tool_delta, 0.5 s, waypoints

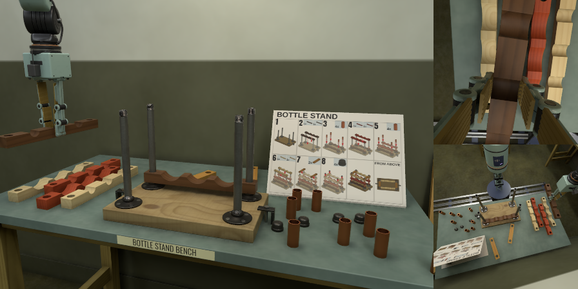R -540 197 1086, -1 100 2, 92 2 -40, 40. Base. Camera 412, 0 23 97, 100 0 0

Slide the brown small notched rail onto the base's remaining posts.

R488620384498499542489 B500500500
